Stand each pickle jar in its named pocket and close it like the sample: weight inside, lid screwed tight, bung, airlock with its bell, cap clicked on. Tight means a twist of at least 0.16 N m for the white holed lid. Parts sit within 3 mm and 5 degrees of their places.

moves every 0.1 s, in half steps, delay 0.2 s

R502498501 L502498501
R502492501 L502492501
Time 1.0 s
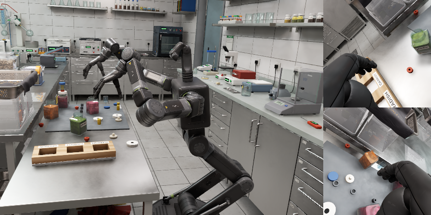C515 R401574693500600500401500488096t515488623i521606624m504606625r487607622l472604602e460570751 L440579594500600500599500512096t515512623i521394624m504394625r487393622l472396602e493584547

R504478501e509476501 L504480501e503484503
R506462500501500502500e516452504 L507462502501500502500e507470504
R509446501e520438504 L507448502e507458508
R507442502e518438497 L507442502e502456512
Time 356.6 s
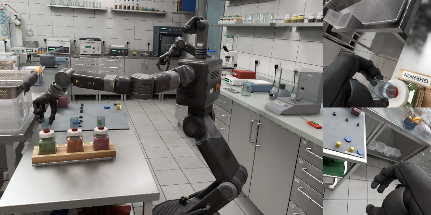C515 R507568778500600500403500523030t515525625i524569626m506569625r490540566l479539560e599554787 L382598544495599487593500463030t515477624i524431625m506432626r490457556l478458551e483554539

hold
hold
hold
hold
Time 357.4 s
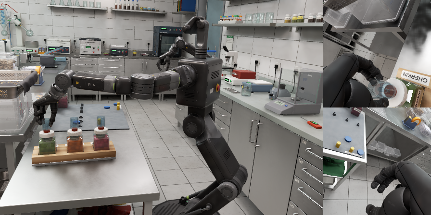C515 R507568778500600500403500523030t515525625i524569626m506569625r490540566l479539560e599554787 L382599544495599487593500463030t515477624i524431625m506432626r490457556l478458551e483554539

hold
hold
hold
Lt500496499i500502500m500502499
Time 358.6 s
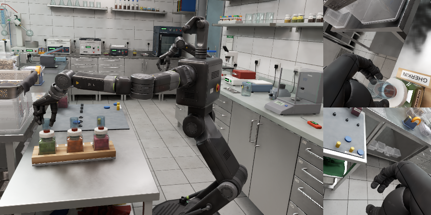C515 R507568778500600500403500523030t515525625i524569626m506569625r490540566l479539560e599554787 L382599544495599487593500463038t515480625i524427625m506428626r490457556l478458551e483554539

Lr500500504l501501503
Lr500499503l500500503
Lr500500502l500500502
L501490502
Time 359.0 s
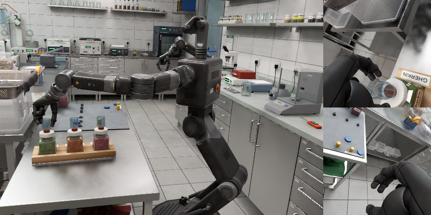C515 R507568778500600500403500523030t515525625i524569626m506569625r490540566l479539560e599554787 L382599544495599487593500463052t515486625i524420625m506419626r490459563l478460556e483554539

L501476502r500501501
L501454502r500501501l501500501
L501430504
L501432502r500500501
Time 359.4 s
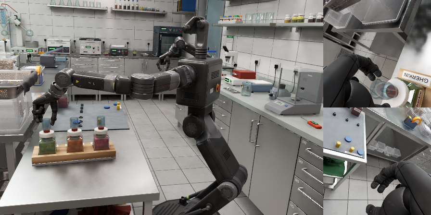C515 R506568778500600500403500523030t515525625i524569626m506569625r490540566l479539560e599554787 L382597544495599487593500463052t515487624i524420625m506419626r490459564l478460558e483554539

L501460502r500500501l500501501
hold
hold
hold
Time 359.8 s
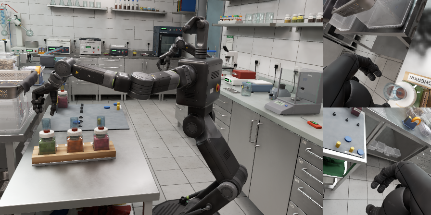C515 R507568778500600500403500523030t515525625i524569626m506569625r490540566l479539560e599554787 L382587544495599487593500463052t515487624i524420625m506419626r490460566l479461560e482554540

hold
hold
hold
hold
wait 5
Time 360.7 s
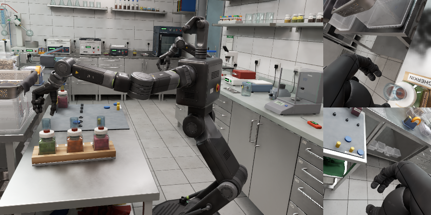C515 R507568778500600500403500523030t515525625i524569626m506569625r490540566l479539560e599554787 L382587544495599487593500463052t515487624i524420625m506419626r490460566l478461560e482554540

hold
hold
hold
hold
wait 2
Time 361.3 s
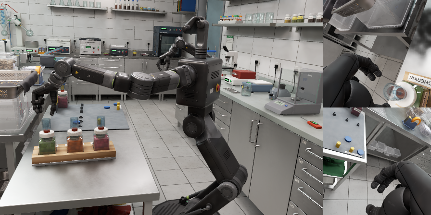C515 R507568778500600500403500523030t515525625i524569626m506569625r490540566l479539560e599554787 L382587544495599487593500463052t515487624i524420625m506419626r490460566l478461560e482554540

hold
hold
hold
L506498532502500499500t500499500i500501500m500502500
